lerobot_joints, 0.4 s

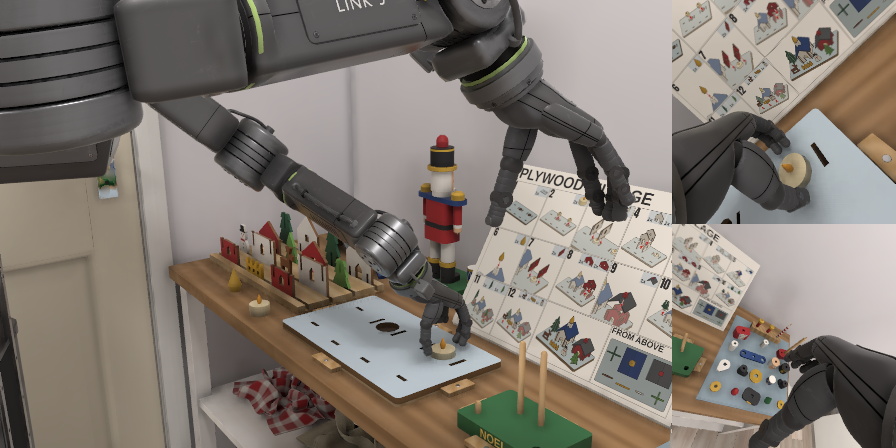R joints 66 84 -61 111 72 -63 29, 500 -401 1117, 0 0 -100, 100 0 0, 81, tips 13 -10 103, 18 89 104, 3 90 105, -11 90 102, -24 88 86. L joints 48 8 -82 63 12 -70 91, 564 28 794, 0 1 -100, -94 -34 -1, 50, tips 13 -8 104, 20 -70 105, 5 -70 105, -8 -34 53, -18 -33 49. Torso joints 816. Base. Camera 203 -954 1280, 19 94 -27, 98 -21 -4
{"right_j1.pos": 66.2, "right_j2.pos": 84.2, "right_j3.pos": -60.9, "right_j4.pos": 110.8, "right_j5.pos": 72.4, "right_j6.pos": -62.9, "right_j7.pos": 29.4, "right_grip.pos": 100, "right_thumb_x.pos": 12.6, "right_thumb_y.pos": -10.4, "right_thumb_z.pos": 103.3, "right_index_x.pos": 17.7, "right_index_y.pos": 89.0, "right_index_z.pos": 104.3, "right_middle_x.pos": 3.3, "right_middle_y.pos": 89.6, "right_middle_z.pos": 105.3, "right_ring_x.pos": -10.5, "right_ring_y.pos": 89.9, "right_ring_z.pos": 102.2, "right_little_x.pos": -23.6, "right_little_y.pos": 87.9, "right_little_z.pos": 85.8, "left_j1.pos": 48.1, "left_j2.pos": 8.3, "left_j3.pos": -82.3, "left_j4.pos": 63.4, "left_j5.pos": 12.1, "left_j6.pos": -69.9, "left_j7.pos": 91.3, "left_grip.pos": 61, "left_thumb_x.pos": 13.0, "left_thumb_y.pos": -8.0, "left_thumb_z.pos": 104.4, "left_index_x.pos": 19.9, "left_index_y.pos": -70.2, "left_index_z.pos": 105.3, "left_middle_x.pos": 5.1, "left_middle_y.pos": -70.1, "left_middle_z.pos": 105.1, "left_ring_x.pos": -8.3, "left_ring_y.pos": -33.9, "left_ring_z.pos": 53.2, "left_little_x.pos": -18.1, "left_little_y.pos": -33.3, "left_little_z.pos": 48.9, "t1.pos": 815.7, "forward.pos": 0.0, "left.pos": 0.0, "turn_left.pos": 0.0}

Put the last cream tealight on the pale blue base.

{"right_j1.pos": 66.2, "right_j2.pos": 84.2, "right_j3.pos": -60.9, "right_j4.pos": 110.8, "right_j5.pos": 72.4, "right_j6.pos": -62.8, "right_j7.pos": 29.4, "right_grip.pos": 100, "right_thumb_x.pos": 12.5, "right_thumb_y.pos": -10.3, "right_thumb_z.pos": 103.3, "right_index_x.pos": 17.8, "right_index_y.pos": 89.0, "right_index_z.pos": 104.3, "right_middle_x.pos": 3.3, "right_middle_y.pos": 89.6, "right_middle_z.pos": 105.3, "right_ring_x.pos": -10.6, "right_ring_y.pos": 89.9, "right_ring_z.pos": 102.2, "right_little_x.pos": -23.7, "right_little_y.pos": 87.8, "right_little_z.pos": 85.8, "left_j1.pos": 49.6, "left_j2.pos": 10.8, "left_j3.pos": -80.7, "left_j4.pos": 70.3, "left_j5.pos": 13.6, "left_j6.pos": -75.1, "left_j7.pos": 89.8, "left_grip.pos": 62, "left_thumb_x.pos": 13.1, "left_thumb_y.pos": -7.9, "left_thumb_z.pos": 104.4, "left_index_x.pos": 19.9, "left_index_y.pos": -70.4, "left_index_z.pos": 105.3, "left_middle_x.pos": 5.0, "left_middle_y.pos": -70.1, "left_middle_z.pos": 105.2, "left_ring_x.pos": -8.3, "left_ring_y.pos": -33.9, "left_ring_z.pos": 55.1, "left_little_x.pos": -17.6, "left_little_y.pos": -32.9, "left_little_z.pos": 49.7, "t1.pos": 815.6, "forward.pos": 0.0, "left.pos": 0.0, "turn_left.pos": 0.0}
